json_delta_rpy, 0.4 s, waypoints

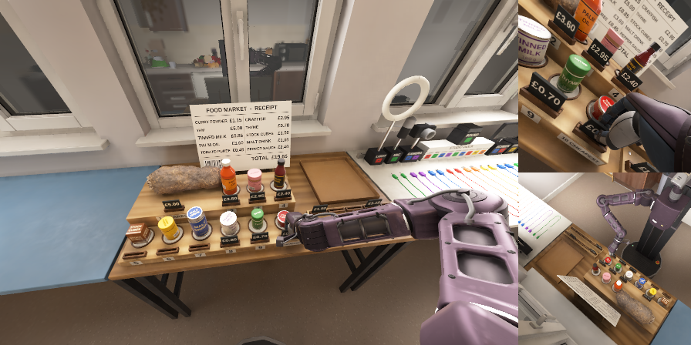R 438 -157 72, 7 3 -100, 100 -4 7, 0, tips 13 32 104, 20 44 106, 6 45 105, -8 34 48, -18 34 43. Base. Head -8 40. Camera 134 -13 611, 75 -10 -65, -13 -99 0

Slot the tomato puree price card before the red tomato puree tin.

{"arm": {"position": {"x": 0.0, "y": -0.7, "z": 7.5}, "rotation": {"roll": 0.0, "pitch": 0.1, "yaw": 0.0}, "grip": 0.12, "thumb": {"thumb_x": -0.3, "thumb_y": -5.0, "thumb_z": 0.3}, "index": {"index_x": 0.2, "index_y": 5.5, "index_z": 0.4}, "middle": {"middle_x": 0.3, "middle_y": 5.0, "middle_z": 0.4}, "ring": {"ring_x": -0.1, "ring_y": 0.1, "ring_z": -0.2}, "little": {"little_x": 0.3, "little_y": 0.0, "little_z": 0.0}}, "base": {"forward": 0.1, "left": 0.0, "turn_left": 0.0}}
